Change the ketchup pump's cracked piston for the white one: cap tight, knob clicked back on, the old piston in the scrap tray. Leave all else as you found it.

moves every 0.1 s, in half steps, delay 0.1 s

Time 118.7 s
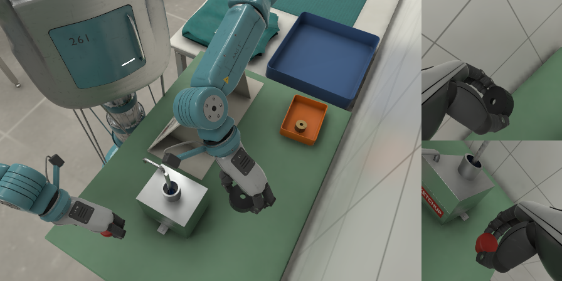C558 R440679303500600500595500470030t516525624i524571625m506571625e349638333 L513647310500600500416500555045t516481624i524420626m506420625e519584391

L402488534500464500500e444484471
Re497496495 L397492537500464500500
L399494538502466501500
L408496534502468501500e442516470
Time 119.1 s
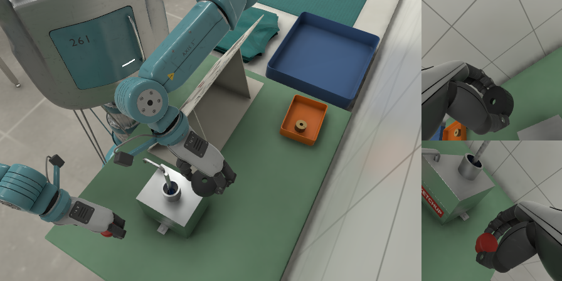C558 R440680303500600500595500470030t516525624i524571625m506571625e349638333 L493643317500600500405500531045t516481624i524420625m506420625e509581385

L420502529502470501500e449538474
L443516520502480501500e466542481
L468532512500490500500e481540487
L486540505500496500500e495540495
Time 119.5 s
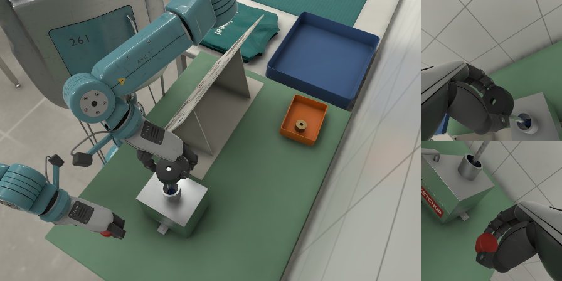C558 R440679303500600500595500470030t516525624i524571625m506571625e349637332 L476644323500600500401500511045t516481624i524420626m506420625e499586380

L498536501e501542496
Rt503532488m499484494 L500520500
L500508500
hold
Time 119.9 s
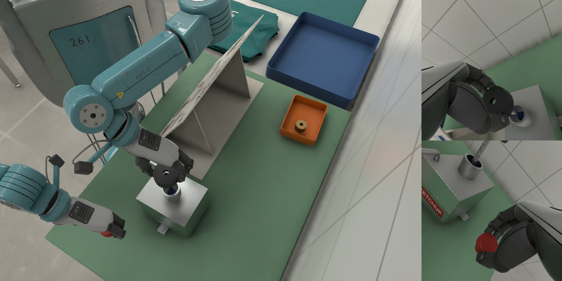C558 R440679303500600500595500470030t516525624i524571625m506571625e349637332 L475651323500600500400500509045t516481624i524420626m506420625e498594379

hold
hold
L501504502
L501508502
L501512502
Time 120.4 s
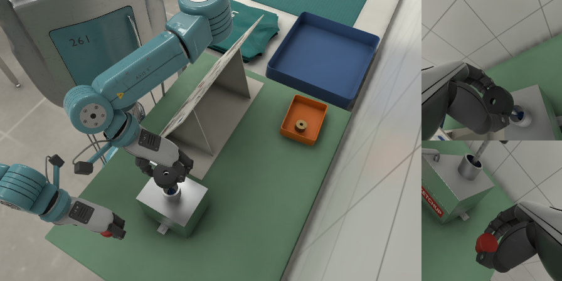C558 R440679303500600500595500470030t516525624i524571625m506571625e349637332 L475651323500600500400500509045t516481624i524420626m506420625e498594379

L500512500
L500508500
hold
hold
